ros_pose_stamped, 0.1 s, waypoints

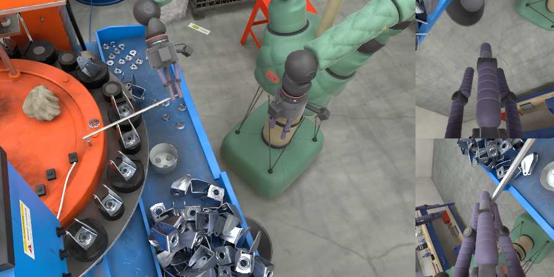R 686 -68 1092, 24 74 -63, 65 -60 -47, 13. L 527 207 1065, 1 7 -100, -63 -77 -6, 40. Camera 1125 430 1940, -40 -33 -85, -71 70 6
right_pose: {position: {x: 0.6862, y: -0.0683, z: 1.0924}, orientation: {x: -0.858, y: -0.276, z: -0.252, w: 0.352}}
right_gripper: {position: 0.0128}
left_pose: {position: {x: 0.5268, y: 0.2065, z: 1.0652}, orientation: {x: -0.941, y: 0.337, z: 0.006, w: 0.033}}
left_gripper: {position: 0.0401}

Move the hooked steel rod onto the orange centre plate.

right_pose: {position: {x: 0.6355, y: -0.0542, z: 1.0936}, orientation: {x: -0.845, y: -0.325, z: -0.228, w: 0.359}}
right_gripper: {position: 0.0002}
left_pose: {position: {x: 0.5439, y: 0.1792, z: 1.0998}, orientation: {x: -0.894, y: 0.445, z: 0.009, w: 0.040}}
